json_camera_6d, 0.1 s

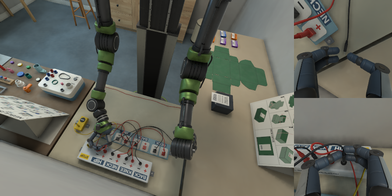R -252 265 684, -19 95 -26, -98 -20 0, 2, tips 0 -9 128, 12 8 130, -12 11 131. L 182 281 740, -6 53 85, 81 -47 34, 17, tips 0 18 129, 12 -16 131, -12 -16 131. Base. Camera 810, 6 -52 -85
{"right": {"position": [-0.252, 0.265, 0.684], "rotation": [0.054, -0.251, -0.967, -0.981, -0.195, -0.004], "gripper": 0.002, "thumb": [0.000, -0.009, 0.128], "index": [0.012, 0.008, 0.130], "middle": [-0.012, 0.011, 0.131]}, "left": {"position": [0.182, 0.281, 0.740], "rotation": [-0.578, -0.710, 0.402, 0.814, -0.467, 0.345], "gripper": 0.017, "thumb": [0.000, 0.018, 0.129], "index": [0.012, -0.016, 0.131], "middle": [-0.012, -0.016, 0.131]}, "base": [0.000, 0.000, 0.000]}

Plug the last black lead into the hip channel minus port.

{"right": {"position": [-0.250, 0.268, 0.687], "rotation": [0.052, -0.251, -0.967, -0.981, -0.194, -0.003], "gripper": 0.000, "thumb": [0.000, 0.010, 0.112], "index": [0.012, -0.007, 0.120], "middle": [-0.012, -0.007, 0.120]}, "left": {"position": [0.182, 0.281, 0.740], "rotation": [-0.578, -0.710, 0.402, 0.814, -0.467, 0.345], "gripper": 0.017, "thumb": [0.000, 0.018, 0.130], "index": [0.012, -0.017, 0.131], "middle": [-0.012, -0.017, 0.131]}, "base": [0.000, 0.000, 0.000]}
